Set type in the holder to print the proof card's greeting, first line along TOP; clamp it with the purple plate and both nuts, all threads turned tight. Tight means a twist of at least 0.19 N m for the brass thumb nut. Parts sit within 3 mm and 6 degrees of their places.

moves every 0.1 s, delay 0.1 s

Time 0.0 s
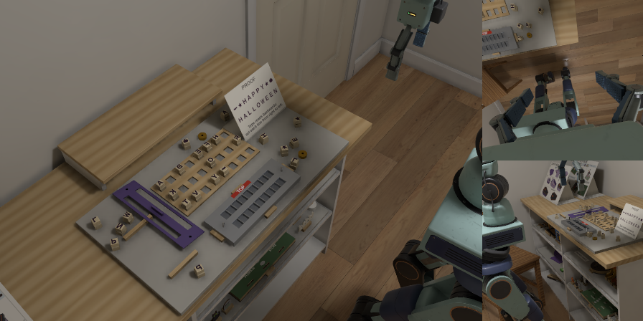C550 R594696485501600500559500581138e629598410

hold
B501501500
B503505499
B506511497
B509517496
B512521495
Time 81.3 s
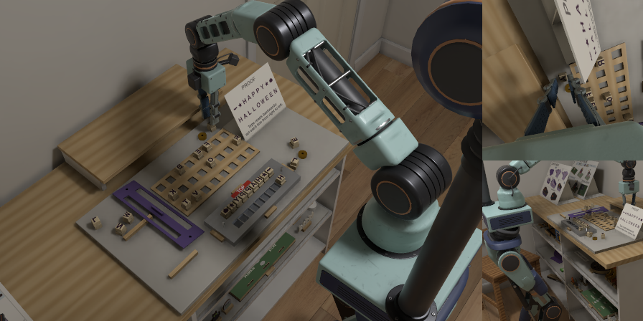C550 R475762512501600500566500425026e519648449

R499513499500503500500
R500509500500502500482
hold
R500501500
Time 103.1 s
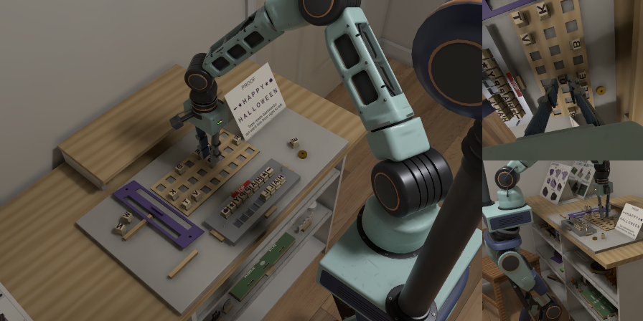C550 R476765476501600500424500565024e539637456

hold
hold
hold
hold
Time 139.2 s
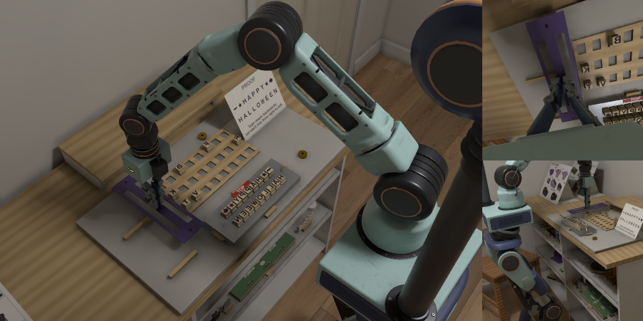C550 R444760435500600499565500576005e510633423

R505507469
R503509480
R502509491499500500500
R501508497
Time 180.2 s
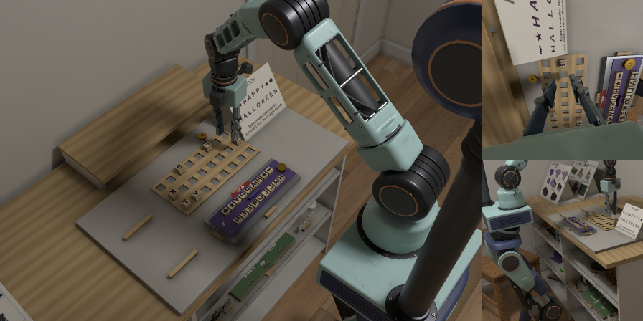C550 R486756491501600499591499459034e520629432

R470501519501451501500
R472502518500453501500
R475505517500459501500
R480508514501467501500
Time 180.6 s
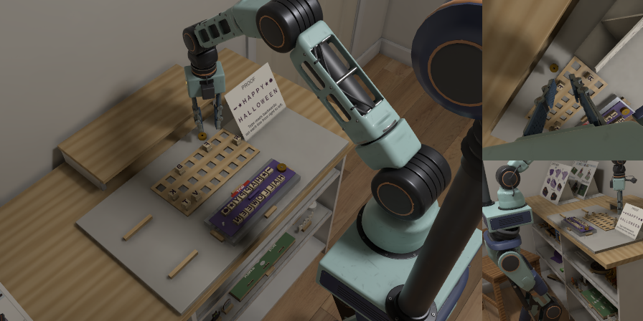C550 R474757500501600499596500529034e520638441

R487511508501478501500
R493511504500488500500
R497510501
R499507500
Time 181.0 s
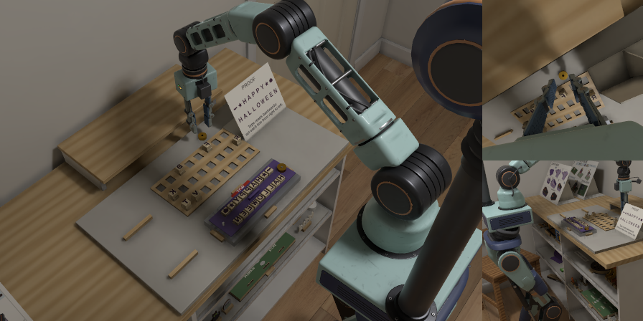C550 R469761503501600499583500556034e518645447

R500504500
hold
hold
hold
R501508501501500500500
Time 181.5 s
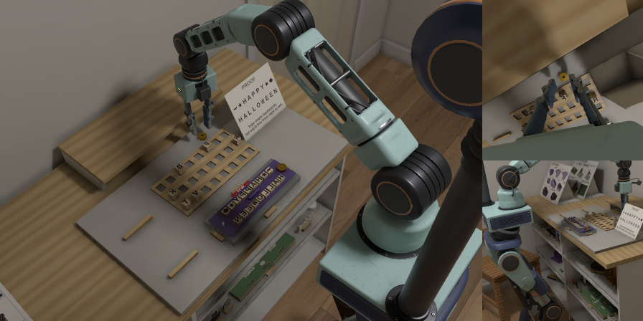C550 R469763503501600499583500555034e518647447

R502517502
R501518501
R500512500
R500508500
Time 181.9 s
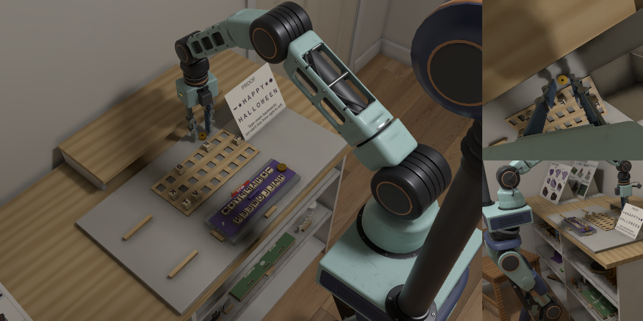C550 R469768504501600500583499555034e517649448

R500504500500500500479
R500502500
hold
hold
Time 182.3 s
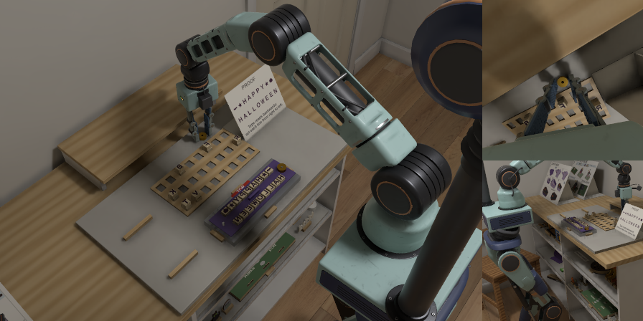C550 R469770503501600500583499555024e516651449

hold
hold
R500498500
R500488500
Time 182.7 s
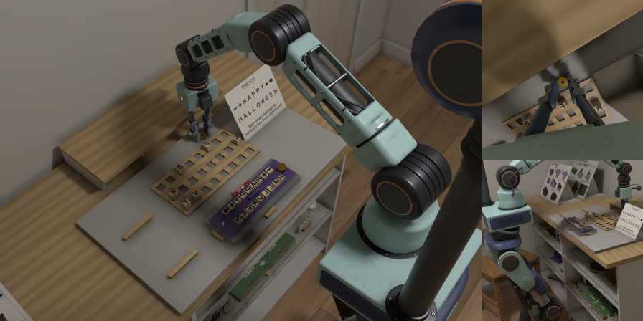C550 R469770503501600500583499555023e516651449

R500477498500499500500
R502468491500493500500
R504466480500484500500
R509476463500471500500
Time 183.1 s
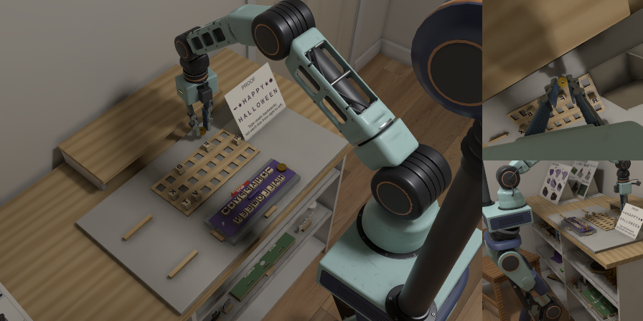C550 R469762502500600500581499559023e518644446

R512489447500460499500
R513497441500456499500
R512499440499455499500
R513501441499455499500
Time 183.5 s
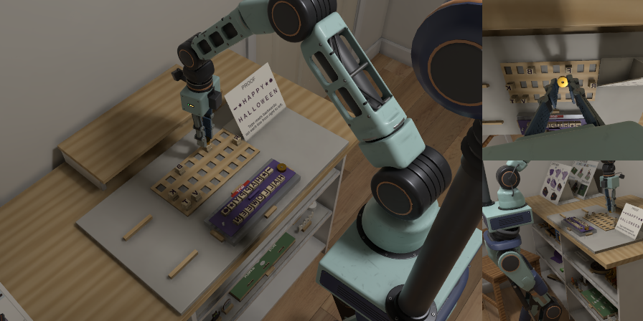C550 R474755481500600501538499592023e525628437

R513501440499454499500
R513500441499454499500
R513500441499454499500
R513500442499455500500
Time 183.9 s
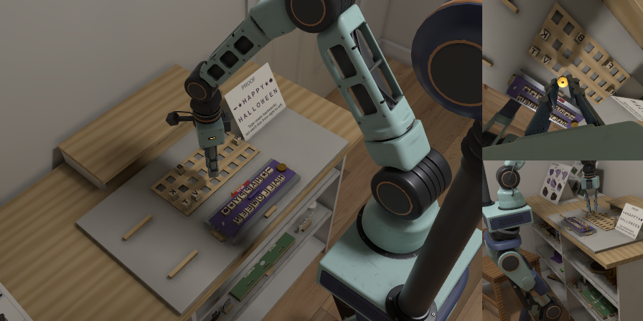C550 R479755455501600501469499595023e531619430

R512500443499457500500
R511502450499462499500
R509504460499469499500
R506506473499479500500
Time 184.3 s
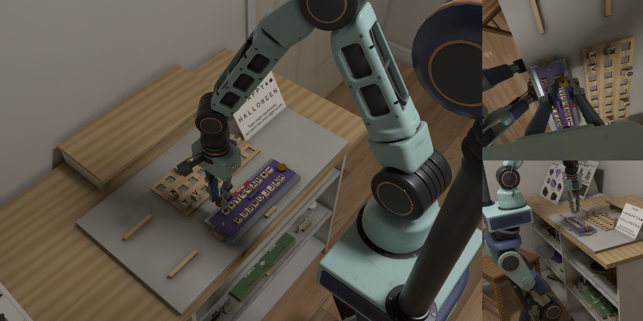C550 R484756431500600501418500558023e535614423

R503507486500489500500
R501507494
R500506499
R500503501
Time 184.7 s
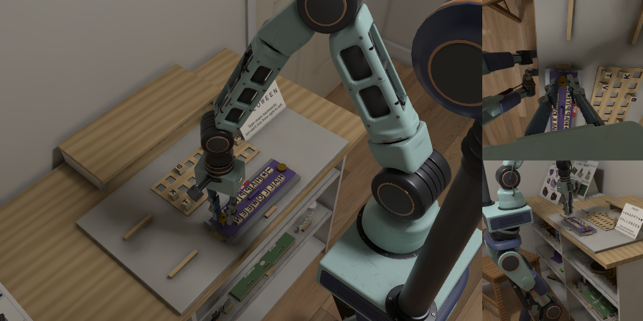C550 R486758423501600501408500539023e533614422

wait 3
R500500500
hold
hold
R499504500
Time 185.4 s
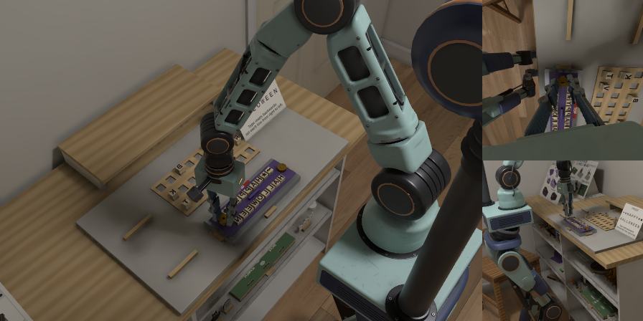C550 R486759423501600501408500539023e532615422

R499507500
R499507500500499501500
R500506500
R500506500500500500500
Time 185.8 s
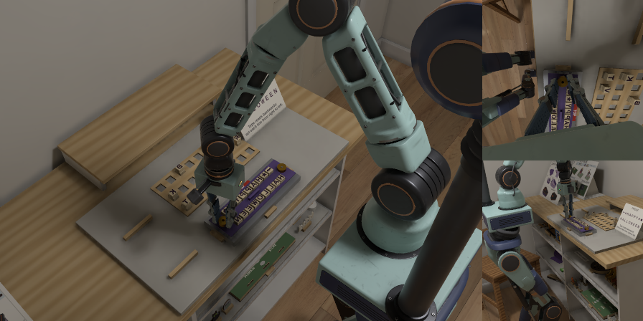C550 R486762423500600501408500539023e531616422

R500505500500503500500
R500502501500514500500
R500502501500527500500
R500502501500539500500
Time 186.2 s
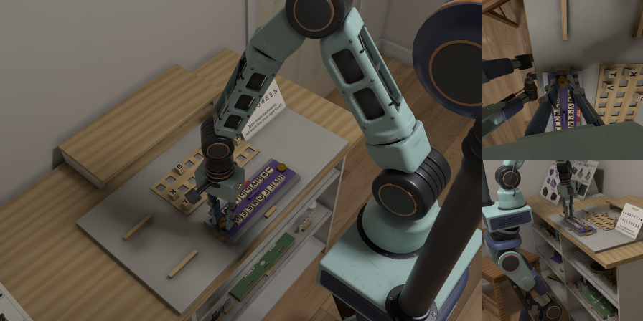C550 R486763423500600500414500551023e529617422

R500502501500544500500
R500502501500530500500
hold
hold
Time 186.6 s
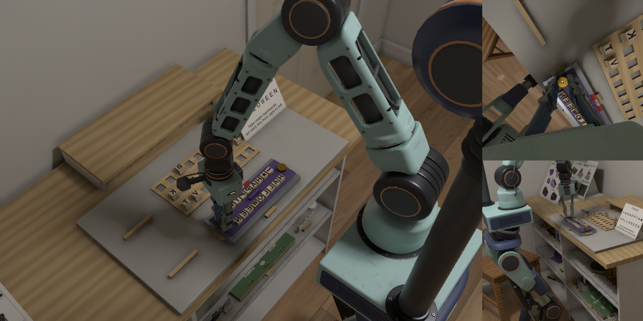C550 R486763423500600501448500585023e527616417

hold
R500502501500500500510
R500502501500500500507
hold
R500501500
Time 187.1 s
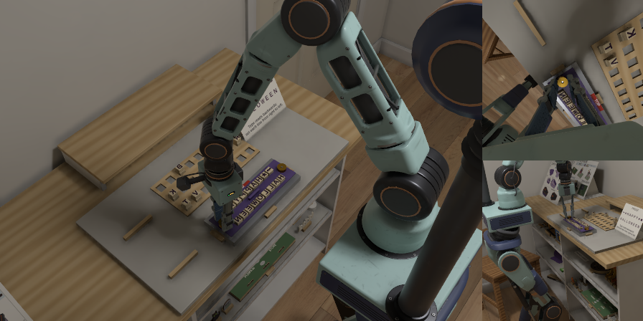C550 R486763423500600501448500585029e527616417

R500496500
R500490500
R501489500500487500483
R501494500500464500500
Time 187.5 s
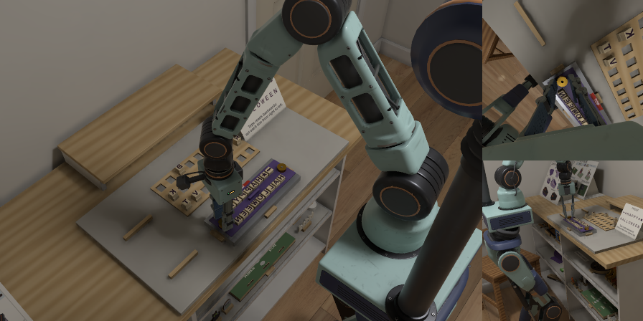C550 R486762423500600501448500585030e528615417

R500499500500448500500
R500501499500442500500
R500500499500442500500
R500500500500441500500
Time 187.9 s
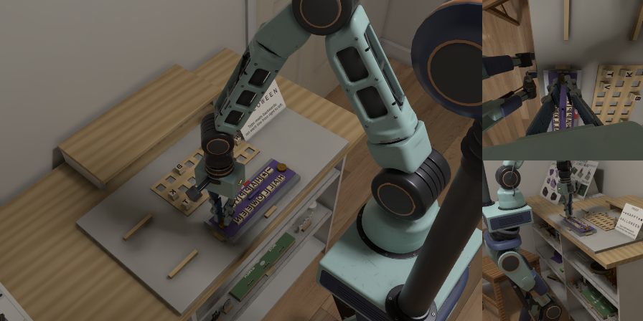C550 R486760423500600501406500533013e532615423

R500500500500441500500
R500500500500441500500
R500500500500441500500
R500500500500443500500
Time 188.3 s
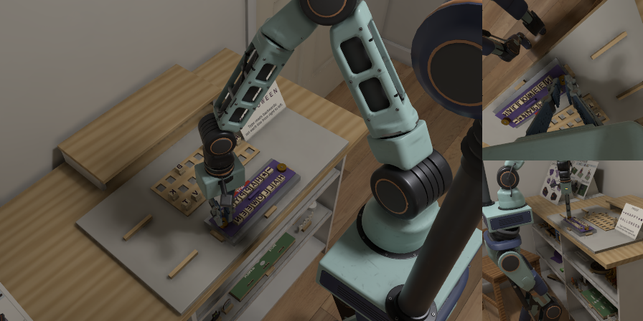C550 R486760423500600500415501447013e535618432

R500503500500456500500
R500509500500479500500
R500510500500508500500
R500505500500537500500
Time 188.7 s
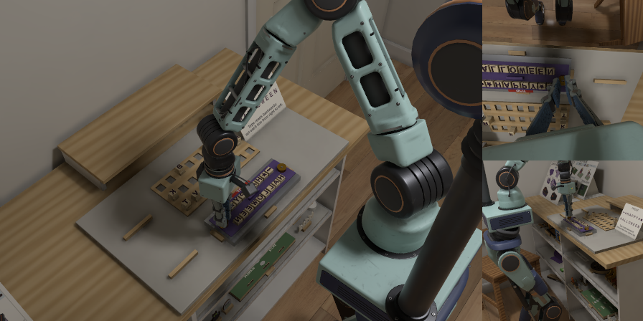C550 R486762423500600501462501407013e537622439

R500504500500554500500
R500504500500559500500
R500505500500561500500
R500505500500561500500
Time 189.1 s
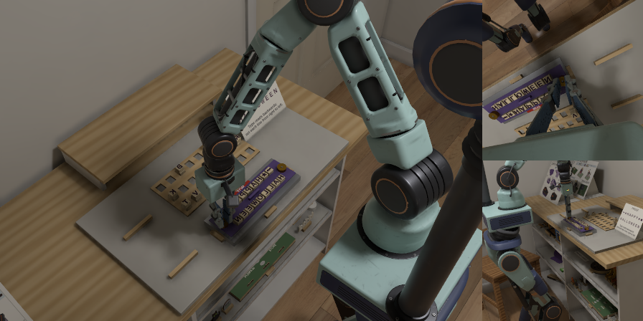C550 R486762423500600501413501451013e534619432

R500505501500560500500
R500505501500560500500
R500505501500561500500
R500505501500561500500
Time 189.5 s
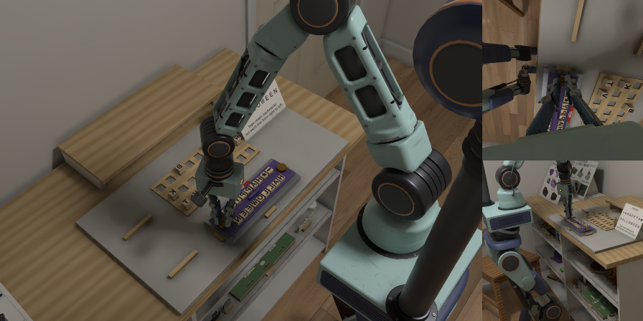C550 R486762423500600500407500538013e530617423

R500505501500561500500
R500505501500561500500
R500505501500560500500
R500505501500560500500
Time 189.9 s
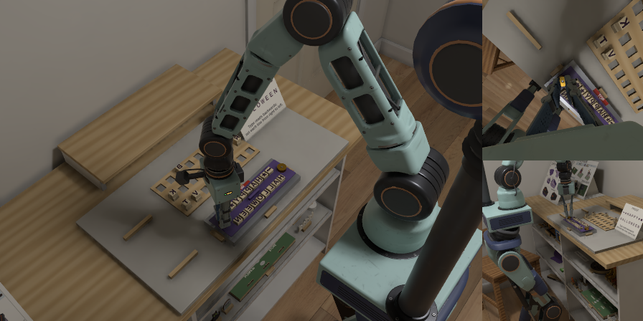C550 R486762423500600500472500596013e527615415

R501505500500561500500
R500505500500561500500
R500505500500560500500
R500505500500560500500
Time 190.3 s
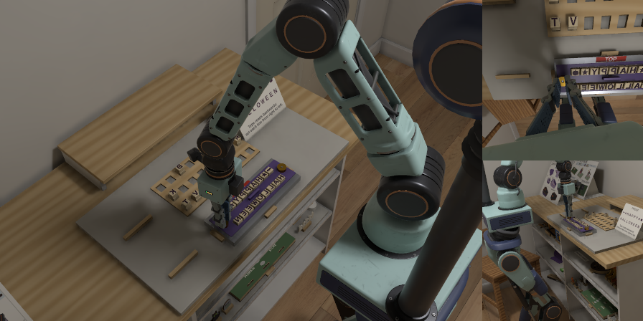C550 R486762423500600500557500582013e524615407

R500505500500560500500
R500505500500561500500
R500505500500561500500
R500505500500561500500
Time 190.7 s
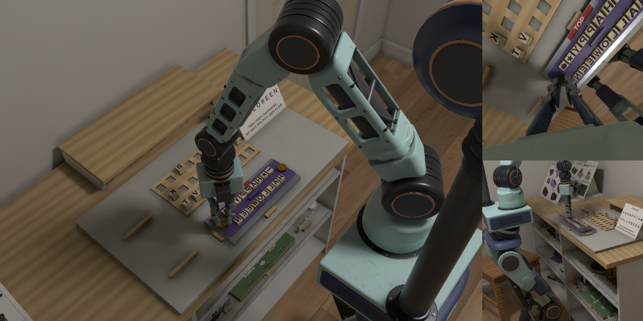C550 R486762423501600500600499508013e521615399

R500505500500560501500
R500505500500561501500
R500505501500561500500
R500505501500561500500
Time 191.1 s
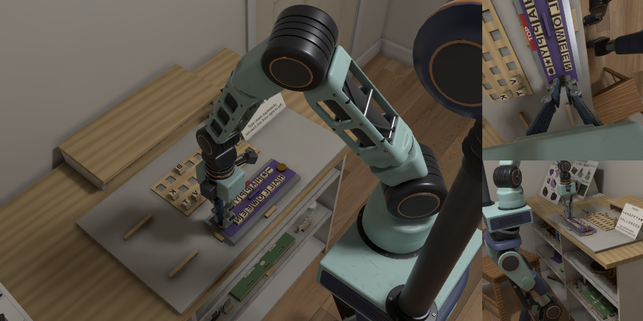C550 R486762423500600500569500427013e518617391

R500505501501560500500
R499505501501560500500
R499505501500547500500
R499505501500524500500
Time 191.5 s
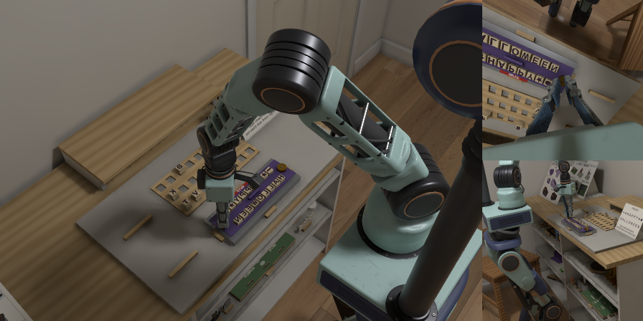C550 R486762423500600500486500401013e515620382

hold
hold
R499499501
R499494500500497500500
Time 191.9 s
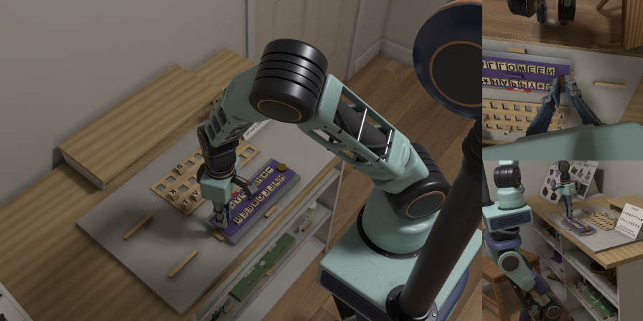C550 R486762423500600500467500406013e514621380

R500494499500476500500
R500497500500454500500
R499500500500444500500
R499500500500441500500
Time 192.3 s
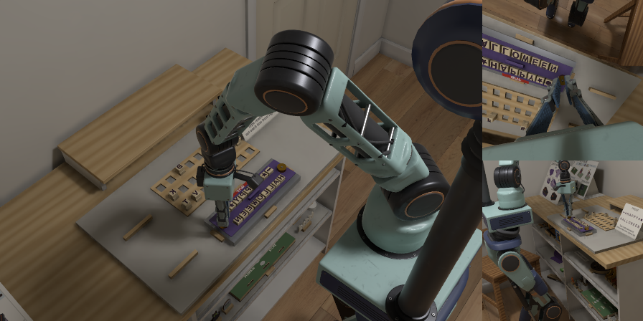C550 R486760423501600500502500400013e517619383

R500499500500441500500
R500500500500442501500
R500500500500442501500
R500500500500442500500
